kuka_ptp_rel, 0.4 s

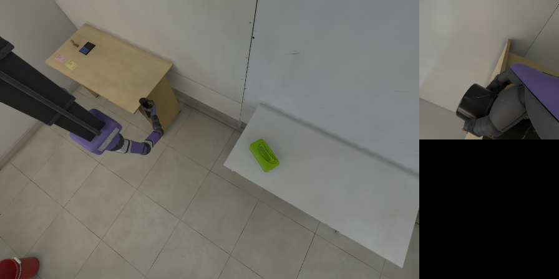R joints 72 6 57 -41 37 87, 324 -414 15, 94 -2 35, 0 -100 -5, 57, tips 27 3 124, 21 75 123, 6 75 121, -7 29 62, -17 31 56. Torso joints 178. Base. Camera -729 -21 1440, 25 -25 -94, -85 -52 -8

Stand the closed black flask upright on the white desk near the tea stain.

PTP_REL {A1 -3.19, A2 0.38, A3 -2.19, A4 5.16, A5 5.47, A6 0.29}
GRIP(42.7)
